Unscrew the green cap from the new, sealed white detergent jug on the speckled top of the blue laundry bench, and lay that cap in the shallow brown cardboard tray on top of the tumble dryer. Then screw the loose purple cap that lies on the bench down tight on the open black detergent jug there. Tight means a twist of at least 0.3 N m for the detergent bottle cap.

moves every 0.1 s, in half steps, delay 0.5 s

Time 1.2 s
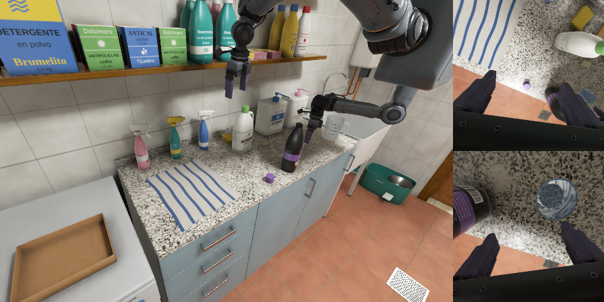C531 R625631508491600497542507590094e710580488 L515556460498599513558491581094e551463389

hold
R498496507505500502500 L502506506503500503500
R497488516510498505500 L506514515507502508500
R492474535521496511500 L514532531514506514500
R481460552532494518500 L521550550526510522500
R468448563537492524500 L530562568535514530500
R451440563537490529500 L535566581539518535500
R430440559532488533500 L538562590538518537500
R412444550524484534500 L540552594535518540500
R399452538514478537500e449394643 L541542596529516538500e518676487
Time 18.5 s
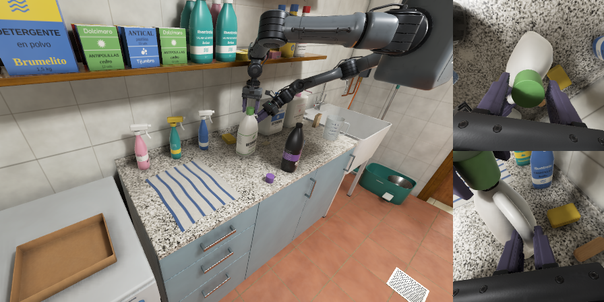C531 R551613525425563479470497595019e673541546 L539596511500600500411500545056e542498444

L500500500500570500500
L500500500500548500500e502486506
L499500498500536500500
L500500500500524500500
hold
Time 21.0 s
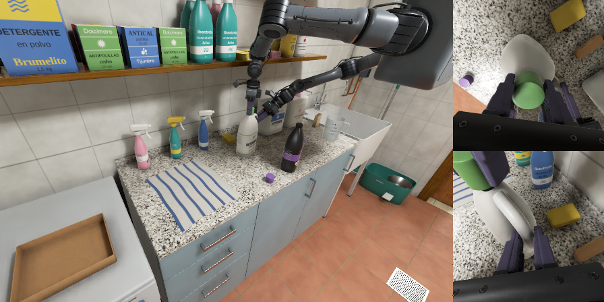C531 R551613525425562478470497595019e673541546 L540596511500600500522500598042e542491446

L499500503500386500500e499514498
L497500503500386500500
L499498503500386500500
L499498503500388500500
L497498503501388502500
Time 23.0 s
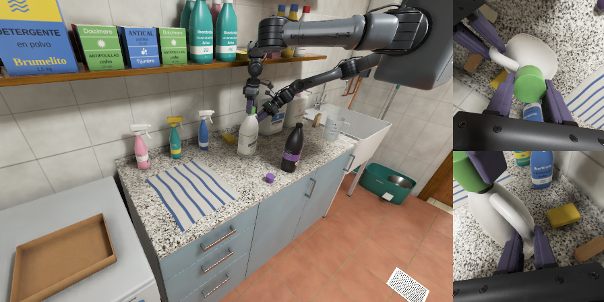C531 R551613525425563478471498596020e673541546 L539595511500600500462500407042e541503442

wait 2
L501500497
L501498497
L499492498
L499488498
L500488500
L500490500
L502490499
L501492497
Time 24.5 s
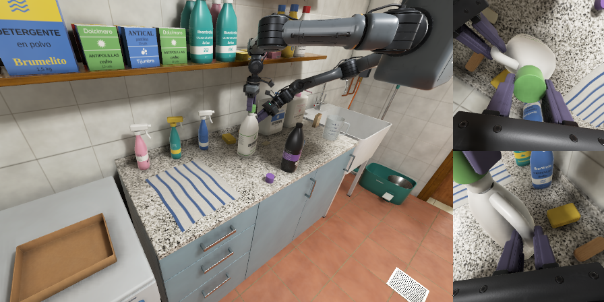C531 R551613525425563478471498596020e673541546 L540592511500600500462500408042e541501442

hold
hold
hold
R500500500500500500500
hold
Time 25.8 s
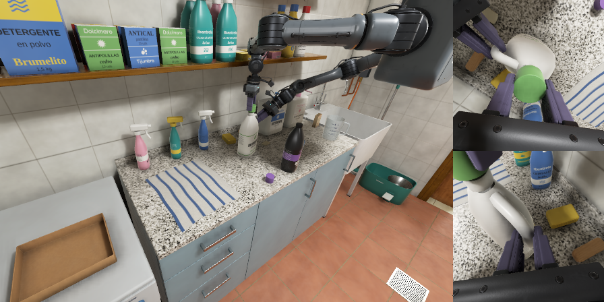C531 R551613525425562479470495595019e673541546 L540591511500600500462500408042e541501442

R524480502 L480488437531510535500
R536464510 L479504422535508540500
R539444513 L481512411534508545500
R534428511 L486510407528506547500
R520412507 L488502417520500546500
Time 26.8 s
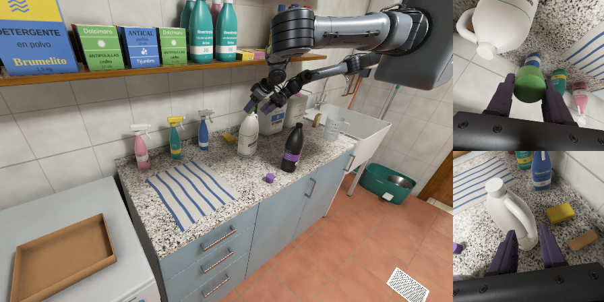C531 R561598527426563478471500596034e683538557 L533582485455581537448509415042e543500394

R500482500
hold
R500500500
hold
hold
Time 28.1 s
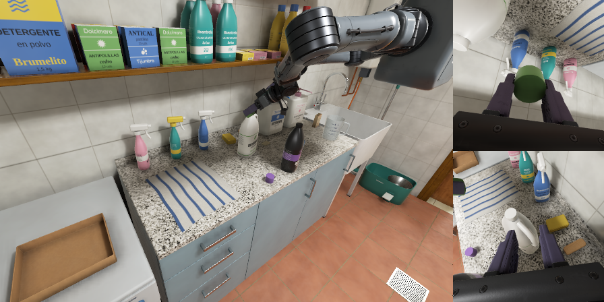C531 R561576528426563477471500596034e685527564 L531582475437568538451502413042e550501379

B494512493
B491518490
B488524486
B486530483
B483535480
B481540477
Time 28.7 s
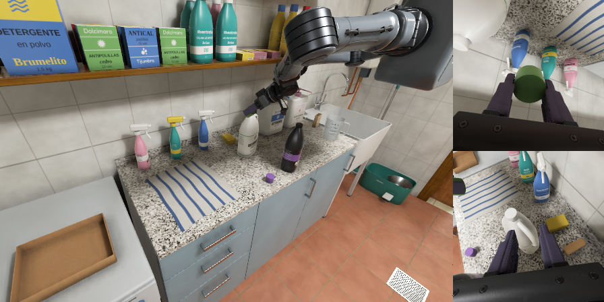C531 R561576527426563478471500596034e685527563 L531581475437568538450502413042e549501379

B479545474
B477550472
B475554469
B473557467
B472559466
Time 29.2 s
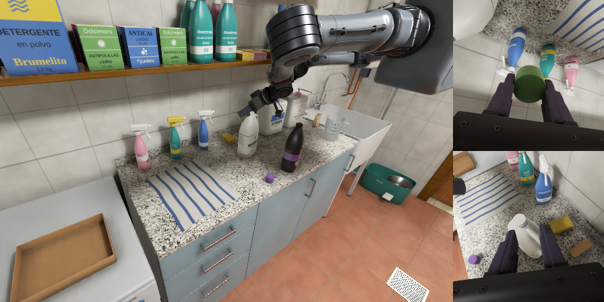C531 R557576519424563482477500597034e684527548 L524581469439568542445502417042e537501372

B471562465
B471564464
B470565463
B470565463
B470565463
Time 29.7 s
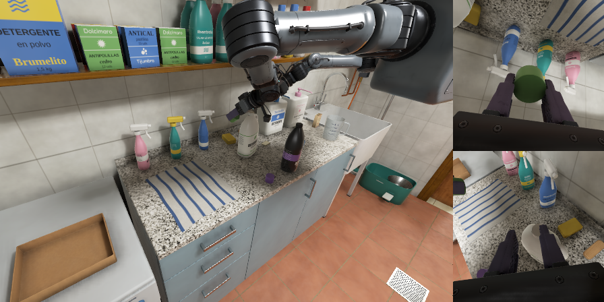C531 R550576505423563491489500599034e679527520 L511581459445568549436502424042e514501362

B471565463
B471563464
B472561465
B473558467
B474555468
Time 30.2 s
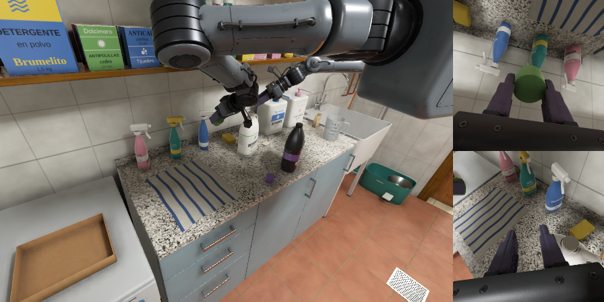C531 R539576488422563502503500600034e669527487 L494581449452568556426502433042e484501352

B476552470
L501500501 B477548473
B479543476
B482538478
B485533481
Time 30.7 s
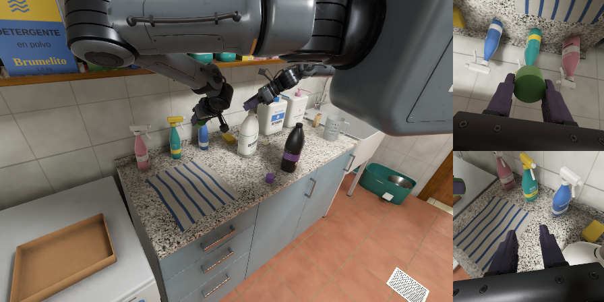C531 R526576475423563513516500599034e655527455 L477581442460568562417502444042e453501348

B487527484
B489521488
B492515491
B496509495
hold
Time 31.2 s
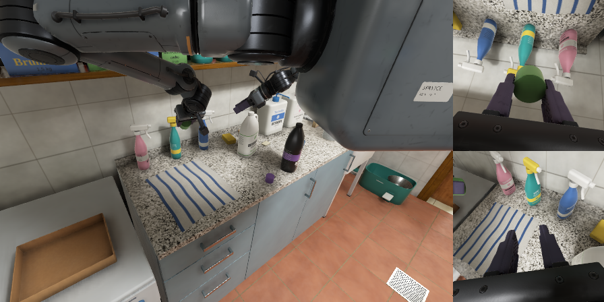C531 R516576466425563520526500597034e642527433 L464581438466568565412502452042e430501347

hold
hold
hold
R500502500501500498540 L498500499
R508512499508496496540 L490506490499498502500
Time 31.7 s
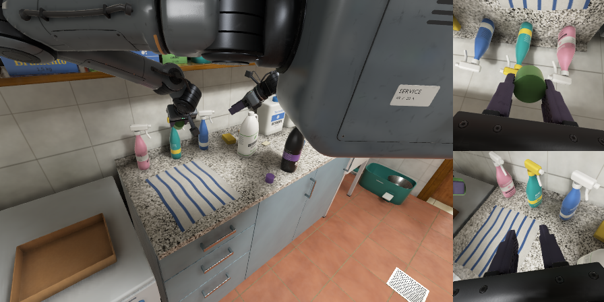C531 R512576463426563523529500596034e636527424 L459581437468568567411502455042e420501347

R520526497513492492540 L476514478498496503500
R536550491524490483540 L459526461495494504500
R551570487535486475540 L441538446494490505500
R559586478536482469540 L427546431493488507500
R566594476535480464529 L420550423491484509500
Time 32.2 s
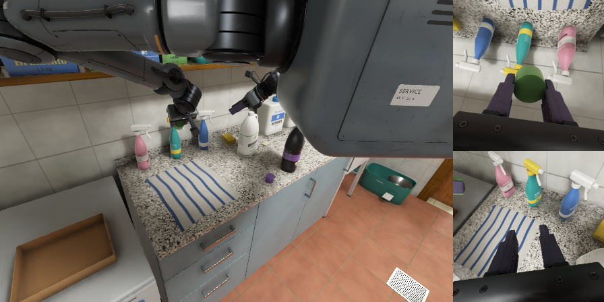C531 R513577464426563523529498596034e636527425 L459581437468568566411502455042e420501347

R568598473527476458500 L418550422489482509500
R572600475515474452500 L418552422489482509500
R573600473499476450500 L419552421490480507500
R575600470487480449500 L422554420490480507500
R578596467479482451500 L423556421489482505500
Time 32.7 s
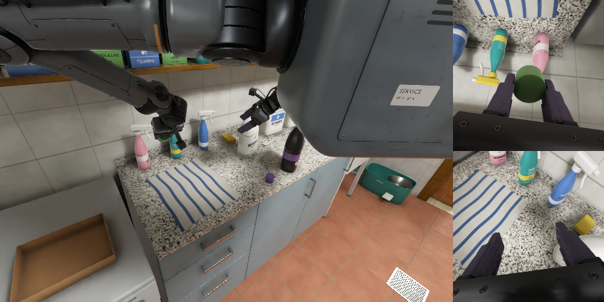C531 R525594460437571532512468594087e641527424 L443591423459570559415495447042e420499336

R578592467475484453500 L425558420490482500500
R573584473477482457500 L427560419491484496500
R565574477478480462500 L433560418487488491500
R548554488482484473500 L439562417484492481500
R529532494488490482500 L440562416482496473500
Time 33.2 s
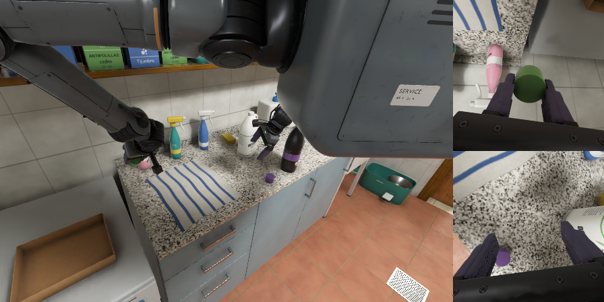C531 R545622452467592523475468591094e637527424 L421606402445571543427483434042e420496330

R514514498494494491500 L445562412480502466500
R503504500 L449560410479506461500
L453558408477508457500
L456556413476508454500
L464554423478504458500
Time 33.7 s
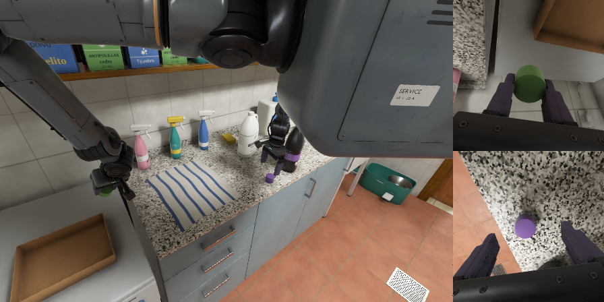C531 R562641446498600501454498589094e622530423 L402622380448581528433481429042e421496329

L472552436479500463500
L484550457483498476500
L492544477489498487500e507556535
L496532488493498495500
L499520492
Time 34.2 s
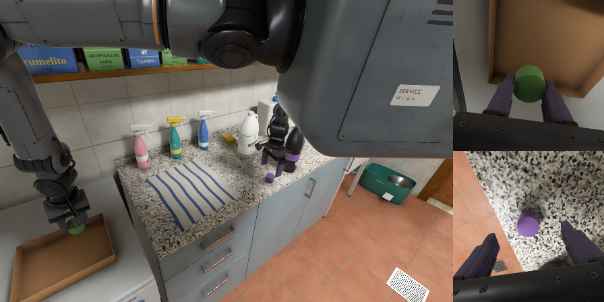C531 R563642446500600500453500588094e619531423 L388639355484598511424495435042e420498332

L498510503
hold
hold
hold
R501510498500500500470 L500506500
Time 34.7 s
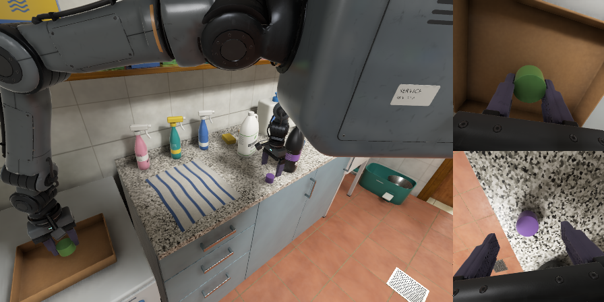C531 R563642446500600500453500588094e619531423 L385650346500600500425500434042e421512343

R503522500 L500512500
R504536498 L503522500
R501548498 L502528501
R501552498 L500526500
R501548498 L500520500
R500536500 L500512500
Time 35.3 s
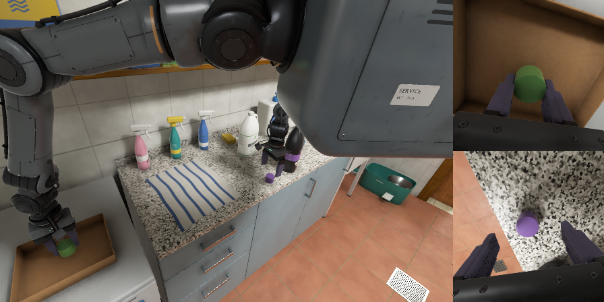C531 R563643446500600500453500588094e619531423 L384651347500600500425500434042e422514344

R499522502 L500506500
R500510500
L499504502
hold
hold
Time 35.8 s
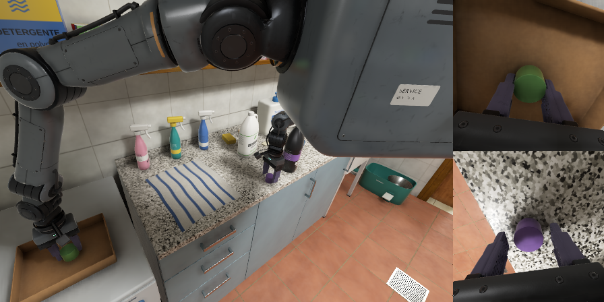C531 R564655446500600499453501588064e613538418 L385657347500600500425500434042e424521346

L500500500
hold
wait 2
R500500500500500500460 L500500500500500500540
R500500500500500500460 L500500500500500500540
R500500500500500500460 L500500500500500500540
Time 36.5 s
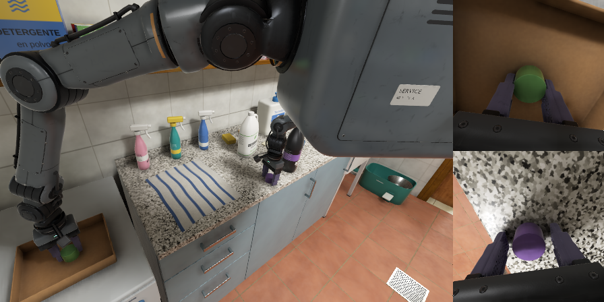C531 R564658446500600500453500588064e612540417 L385658346500600500425500434042e424521346

L500500500500500500540
L500500500500500500531
R500500500500500500460
R500500500500500500490
R500500500500500500490
R500500500500500500490
hold
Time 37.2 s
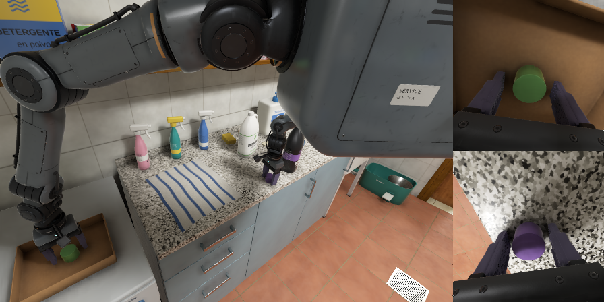C531 R564658446500600500453500588052e612540417 L385658346500600500425500434077e424521346

hold
L500496500
L500490503
L500472503502502501500
R500498500 L500454503502504504500
R498484499 L505442511505512511500
R499466502 L514438522509524521500
R505440506500498500500 L532444538512538531500
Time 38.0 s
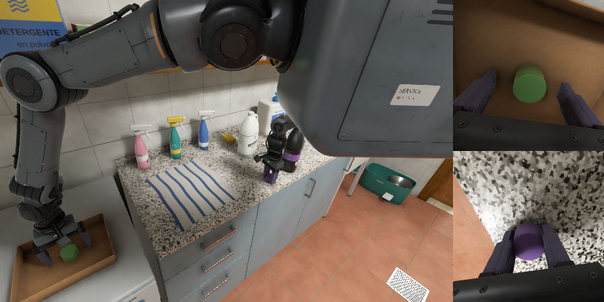C531 R564658446500600500453500588042e612540417 L385658346500600500425500434094e424521346

R509416509 L548456554511548540500
R519398518498496499500 L564468572510552544500
R528390530 L575476580508556545500
R532388538497498500500 L581480582503556544500
R534390542 L586486583500554542500
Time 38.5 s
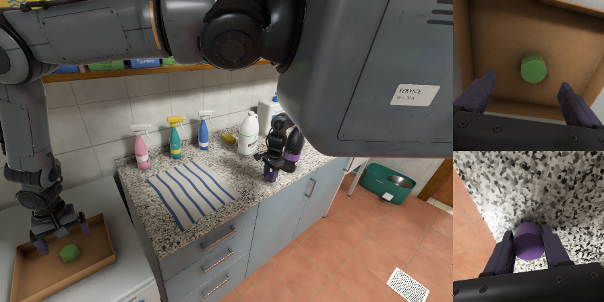C531 R563654446500600500453500588042e614537418 L386645349491599504419495442094e420505339

R535390544 L590490584497554539500
R533388543498500499500 L593492580495552538500
R533388543e524416512 L597492578492552536500
R536390543e520398507 L598492577490552532500e515566555
R545396547e524404500 L600492576489552529500
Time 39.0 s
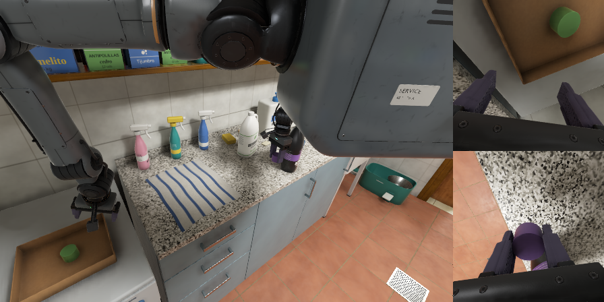C531 R569627452499600500450500587042e628520427 L404636368460588525409462486094e420499335

R556404552500500500500e526414494 L602492575489554526500e525566552
R562418551e526432491 L609496568487556522500e526562543
R560432550501500498500 L609494565485556521500e525550547
R545452540 L610492566486558520500e525540547
R530468526 L613492563488560516500e523534533
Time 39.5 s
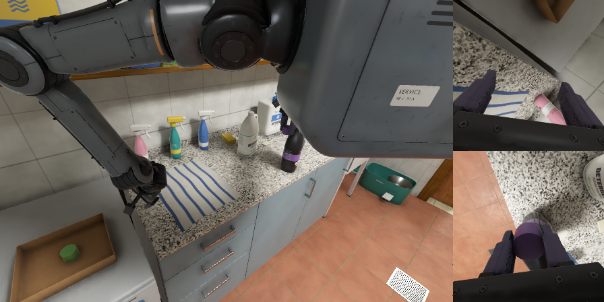C531 R579596464500600499450501587042e637498430 L430633389449575543431435531094e422514346

R515486513 L614492557490560515500
L617492553492562514500
R500500500 L618488554495564514500
L619488553498564513500e521506547
L622488550500562514500e526508553
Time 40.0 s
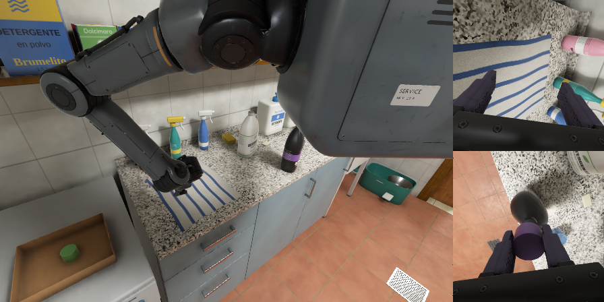C531 R594575477500600500450500587042e643481428 L459631408460571558471431566094e429528359

R499500502502498501500 L618488547503560517500e531510554
L620488546507560517500e536510557
R500500500500500500500 L620488546508558520500e542508562
L618488547510556524500e550508565
L617486546513552526500e559508566
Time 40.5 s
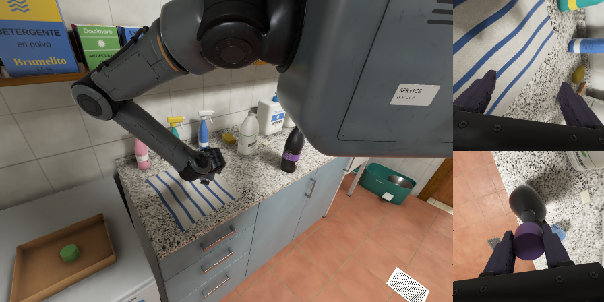C531 R596573478500600500450501587042e644480428 L492628423488572569524435572094e435534370

L616486543515550528500e565506568
L616488543516550529500e570502567
L615488545518548530500e575498563
L617486546518548533500e582494561
L614484547522546535500e587490557
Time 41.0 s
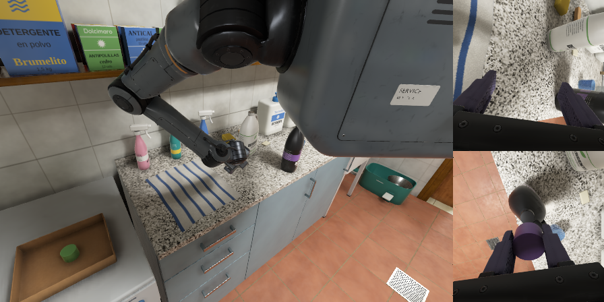C531 R596573478500600500450500586042e644480428 L525625436514568572569441542094e446537386

L611484547525544535500e592488553
L605484542525540535500
L596484541522536531500
L571488531518528523500
L545492520511518515500
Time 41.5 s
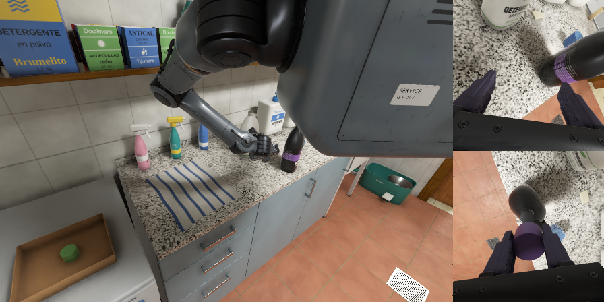C531 R596573478500600500450500586042e644480428 L557621448530562572592462495094e467537404

L521496508506508509500
L508498503
hold
hold
hold
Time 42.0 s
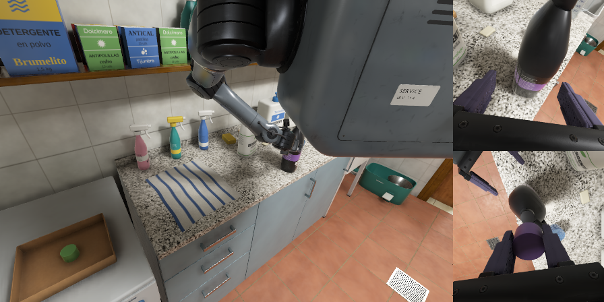C531 R596573478500600500450500586042e644480428 L584617460538556573590495457094e490533415

R501510498 L505504503
R503522500 L509510511500498500500
R506540499 L517518522
R504554498 L521524529500498500500
R501564498 L522526535
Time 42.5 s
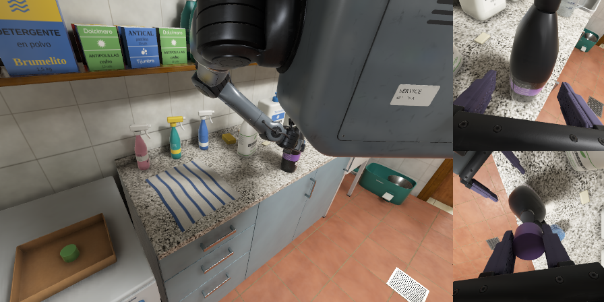C531 R596573478500600500450500586042e644480428 L586617461539556573588500453094e492533416

R503564500 L521528537500498500500
R502554501 L519528538
R500540500 L518526533
R500530500 L511516525
R500522500 L505510513
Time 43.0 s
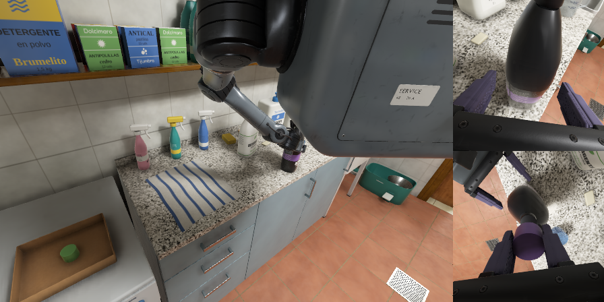C531 R596583478500600500450500586042e644485429 L590621466537556574589500455094e497536415

R500512500 L503506507
R500508500
hold
hold
L498500499500500500460
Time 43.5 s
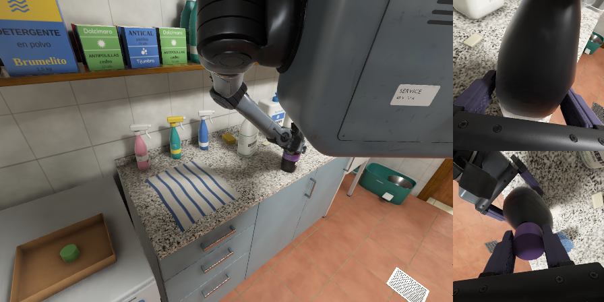C531 R597596478500600500450500586042e642493430 L595628475537556574589500455094e506541412

L498500499500500500460
L500498500500500500460
L500498500500500500460
L500498500500500500490
L500498500500500500490
R500506500500504500500 L500498500500500500490
R500506500500522500500
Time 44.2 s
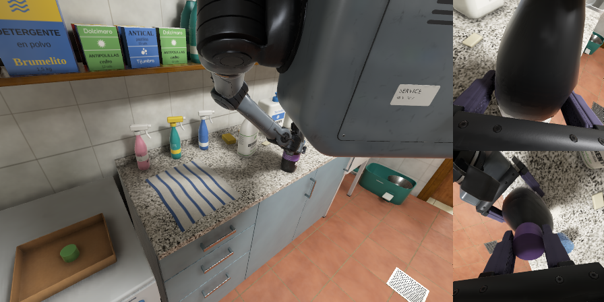C531 R597596478500600500450500586042e642494430 L595628475537556574589500455092e507541412

R500506500500544500500
R500506500500566500500
R500506500500582500500
R502506501500596500500
R502506501500606500500
R500506500500610500500e503520500
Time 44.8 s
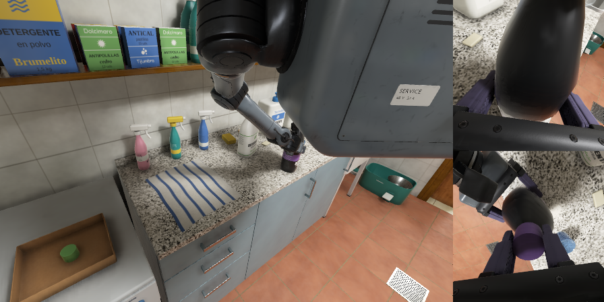C531 R596596478500600500456500590042e642494430 L595628475537556574589500455087e507541412

R501506498500610500500e502510501
R501506498500610500500e499500502
R501506498500608500500e499504502
R501506498500608500500e499506502
R501506498500610500500e500502500
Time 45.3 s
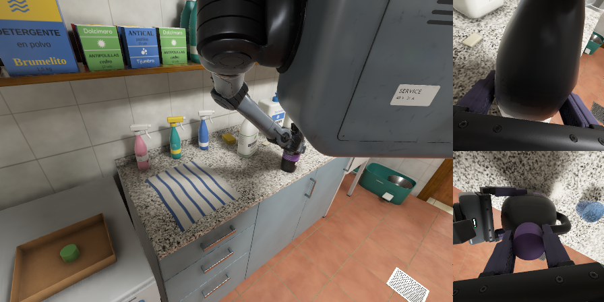C531 R596596478500600500533500595042e644500429 L595628475537556574589500455087e507541412

R501506498500610500500e500502500
R500506497500608500500e500506500
R500506497499608502500e503508500
R500506497499610502500e499502502
R500506497500610500500e500502500
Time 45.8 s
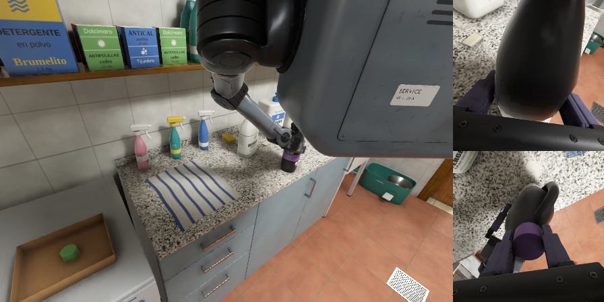C531 R597597478500600500598500521042e644501429 L595628475537556574589500455087e507541412

R500506497499608502500e502504501
R498506499499610502500e500502500
R498506499500610500500e498504499
R498506499500610500500e498500499
R498506499500608500500e497504500
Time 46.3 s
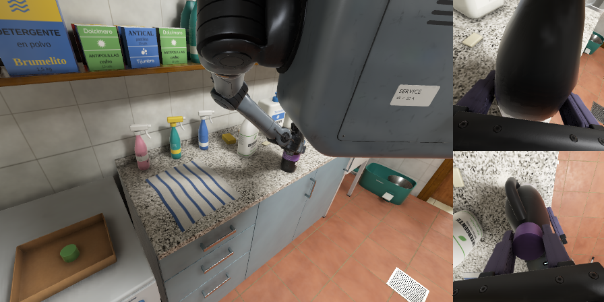C531 R597597478500600500569500427042e644501429 L595628475537556574589500455087e507541412

R498506499502610501500e500504503
R498506499502610501500
R497506500500610500500e497508500
R497506500500610500500e496496499
R499506502502598501500
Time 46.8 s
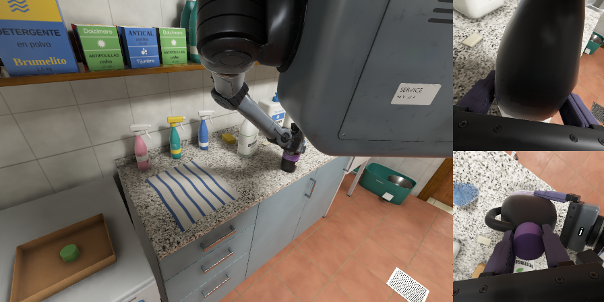C531 R597597478500600500474500403042e644501429 L595628475537556574589500455087e507541412

R500506500500584500500e501510498
R500508497500570500500
R499508494500556500500
R500508497499532502500
R500508497497512500500
